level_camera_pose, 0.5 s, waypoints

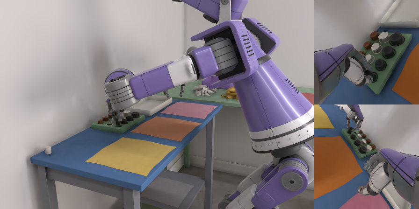R 79 361 1449, 0 100 0, -100 0 -5, 50, tips 15 14 124, 23 79 125, 6 79 125, -10 40 66. L -186 423 1273, 0 100 0, 57 0 -82, 13, tips 15 -31 124, 24 -57 126, 6 -61 126, -11 -43 56. Base. Camera 484, -1 27 96, 100 2 0
R520590612500600500400500495050t500500500i500500500m500500500r500500500 L454606568500600500557500418013t500500500i500500500m500500500r500500500 B500500500

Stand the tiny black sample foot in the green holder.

L454609568500600500557500418001t501485496i499505498m500509496 B499500500
